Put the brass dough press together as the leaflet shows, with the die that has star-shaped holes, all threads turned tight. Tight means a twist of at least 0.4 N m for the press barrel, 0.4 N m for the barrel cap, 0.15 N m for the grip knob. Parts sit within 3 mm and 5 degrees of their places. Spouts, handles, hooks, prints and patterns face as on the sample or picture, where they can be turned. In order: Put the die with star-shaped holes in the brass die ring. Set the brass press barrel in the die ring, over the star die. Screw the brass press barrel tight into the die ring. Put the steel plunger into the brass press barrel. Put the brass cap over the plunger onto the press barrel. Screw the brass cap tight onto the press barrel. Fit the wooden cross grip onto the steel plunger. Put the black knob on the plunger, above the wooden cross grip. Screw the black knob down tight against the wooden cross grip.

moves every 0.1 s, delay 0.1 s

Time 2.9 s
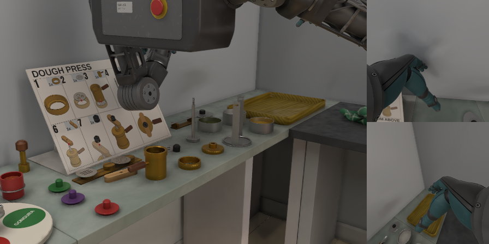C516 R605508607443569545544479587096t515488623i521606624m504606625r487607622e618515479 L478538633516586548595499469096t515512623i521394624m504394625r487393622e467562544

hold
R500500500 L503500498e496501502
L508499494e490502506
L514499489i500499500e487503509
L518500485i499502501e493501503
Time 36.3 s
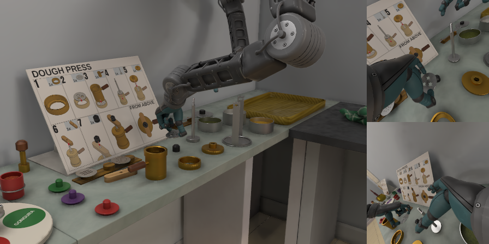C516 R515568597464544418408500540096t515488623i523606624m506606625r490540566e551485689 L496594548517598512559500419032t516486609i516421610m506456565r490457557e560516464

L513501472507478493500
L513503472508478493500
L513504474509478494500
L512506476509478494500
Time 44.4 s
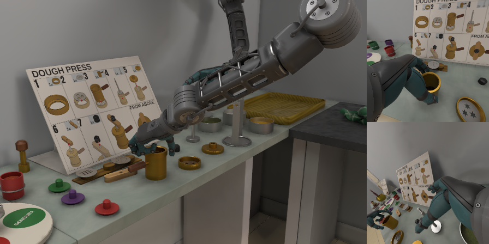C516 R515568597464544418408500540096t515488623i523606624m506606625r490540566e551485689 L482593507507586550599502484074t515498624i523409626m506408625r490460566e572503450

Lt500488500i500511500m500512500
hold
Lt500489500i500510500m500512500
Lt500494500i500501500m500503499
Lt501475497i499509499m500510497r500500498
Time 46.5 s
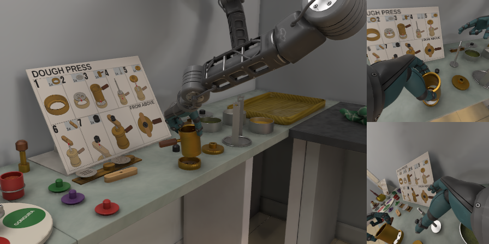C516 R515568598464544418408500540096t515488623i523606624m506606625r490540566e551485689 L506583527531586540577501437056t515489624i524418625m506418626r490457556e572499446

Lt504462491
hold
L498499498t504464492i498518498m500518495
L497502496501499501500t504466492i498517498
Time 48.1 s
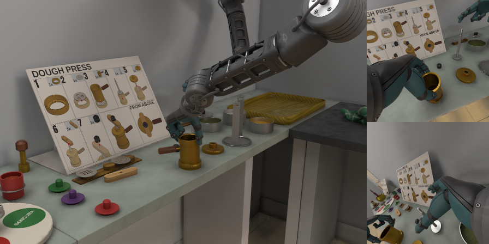C516 R516568597464544418408500540096t515488623i523606624m506606625r490540566e551485689 L505590526522593531577503436056t516489625i523418625m506418626r490457556e573500448

hold
hold
L499500499500504500500
L499500499500509500500
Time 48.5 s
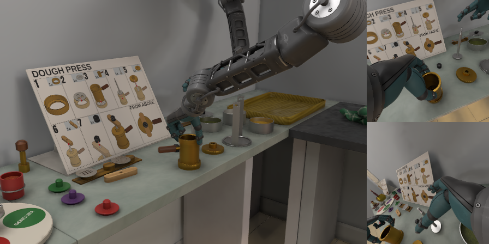C516 R515568597464544418408500540096t515488623i523606624m506606625r490540566e551485689 L505590526521593530576503435056t517489625i523418625m506418626r490457556e573501448

L498501500500514500500
L499501500500518500500
L499501501500520500500t500467493
L499501501500520500500
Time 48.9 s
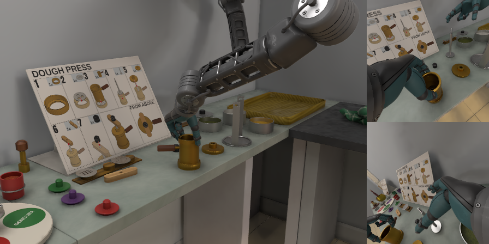C516 R515568597464544418408500540096t515488623i523606624m506606625r490540566e551485689 L505590526527593524559503419056t517489625i523418625m506418626r490457556e566502447

L499501501500520500500t499466492i499517498m501517495
L499501502500520500500
L499501502500520500500
L499501502500520500500
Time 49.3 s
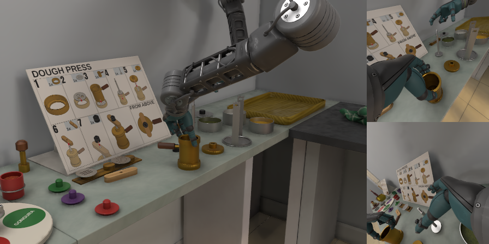C516 R515568597464544418408500540096t515488623i523606624m506606625r490540566e551485689 L505590526532593516537503407056t517489624i524418625m507418626r490457556e560504449

L499501502500521500500
L499500502500521500500
L499500502500520500500
L500501502500519500500
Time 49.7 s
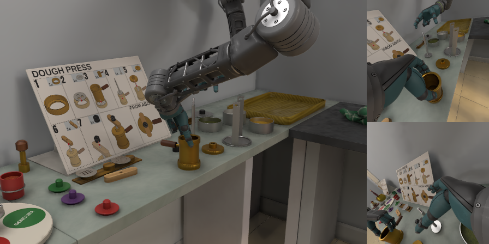C516 R515568597464544418408500540096t515488623i523606624m506606625r490540566e551485689 L505591526535593506508503400056t517489624i524418625m507418626r490457556e552507452

L500500502500516500500
L500500501500512500500
hold
L500500500501502500500
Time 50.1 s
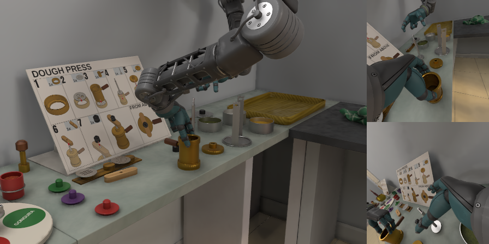C516 R515568597464544418408500540096t515488623i523606624m506606625r490540566e551485689 L505591527536593498487502401056t516489624i524418625m507418626r490457556e545509455

hold
hold
L499497500
hold
L499498500
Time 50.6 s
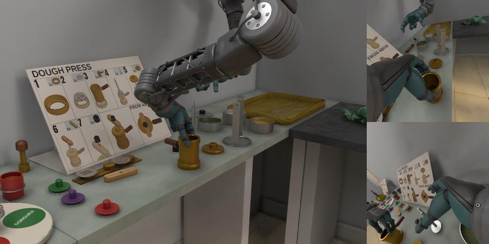C516 R515568597464544418408500540096t515488623i523606624m506606625r490540566e551485689 L505591526536593498487503401056t516489624i524418625m507418626r490457556e545509455

L500498500
L499497500500500500500
hold
hold
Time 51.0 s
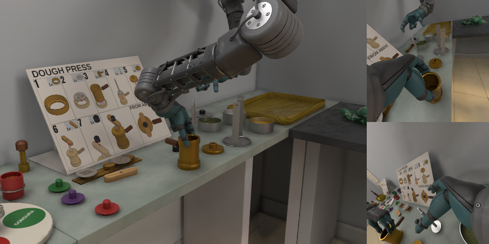C516 R515568597464544418408500540096t515488623i523606624m506606625r490540566e551485689 L505590526536593497487502401056t514489624i524418625m507418626r490457556e545509455

R500500499 L500498500
Lt502467493
L500500500t501484498i499508499m500508498
R500500500 Lt500501500i500499500m500499500
Lt500502500i500498500m500498500
Lt500504500i500496500m500496500
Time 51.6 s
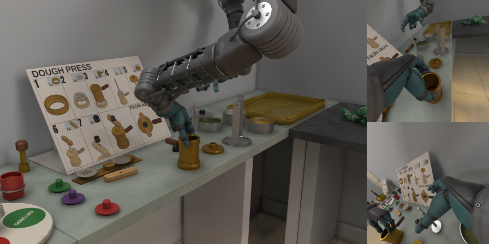C516 R516568597464544418408500540096t515488623i523606624m506606625r490540566e551485689 L505591526536593497487502401058t514490624i524417625m507417626r490457556e545509455

Lt500511500i500489500m500489500r500501503
Lt500509500i500491500m500492500r500502506
Lt500504500i499497500m500497500r500503506
Lt501499500r500501506
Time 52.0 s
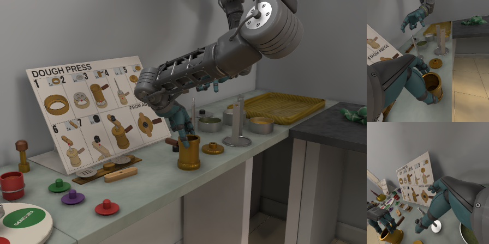C516 R516568597464544418408500540096t515488623i523606624m506606625r490540566e551485689 L505590526536593498487503401078t514500624i524407626m507407626r490459560e545509455

L501501500500493501500r500500504
L501502500500482503500r500500503
L503502499499468506500t500499500
L504501498497455508500r500500501
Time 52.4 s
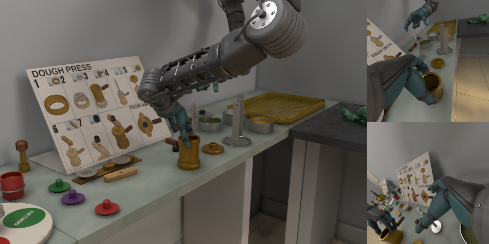C516 R515568597464544418408500540096t515488623i523606624m506606625r490540566e551485689 L505591527533594504504502400076t515499624i523408626m507408626r490460565e553507452

L504499499495451508500
L503498500495455507500
L501497502496460507500e551497510
L501498502495463506500m499500500
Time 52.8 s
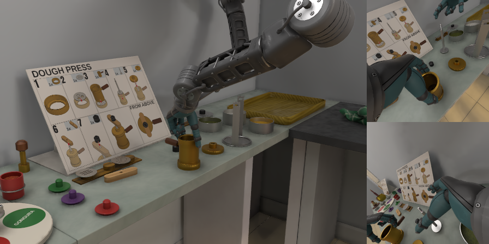C516 R516568597464544418408500540096t515488623i523606624m506606625r490540566e551485689 L506590527520597514558500419075t515498624i523408626m508408626r490460566e569502448

L502499502495463504500e567512551
L501499502494462503500
L502501500493460502500e565510588
L501501498491458501500e550505593
